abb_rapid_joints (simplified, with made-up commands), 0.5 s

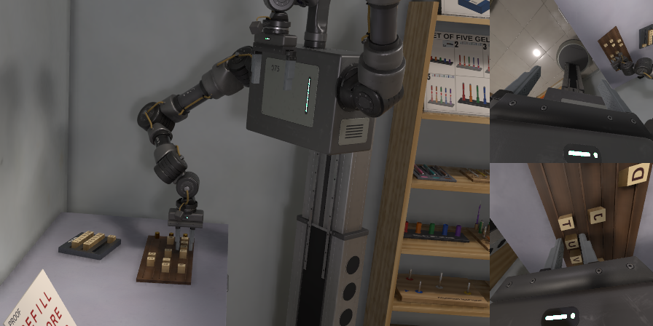R joints 37 49 -94 115 -57 -48 88, 247 -296 786, 0 0 -100, 80 -60 0, 31. L joints 153 20 -100 130 -54 52 -148, 299 104 1378, 0 0 -100, 0 -100 0, 110. Torso joints 887. Camera 1383 1297 1562, -63 -74 -24, -77 63 8
T_ROB_R: MoveAbsJ [37.0,49.4,-93.9,114.6,-56.8,-47.8,88.3], v10, fine, tool0;
T_ROB_R: g_MoveTo 30.7;
T_ROB_L: MoveAbsJ [153.0,20.5,-99.7,130.3,-53.9,51.7,-147.6], v10, fine, tool0;
T_ROB_L: g_MoveTo 110.0;
Set_torso [886.6];

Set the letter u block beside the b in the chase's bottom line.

T_ROB_R: MoveAbsJ [36.9,49.5,-93.9,114.4,-56.5,-47.8,87.8], v10, fine, tool0;
T_ROB_R: g_MoveTo 0.0;
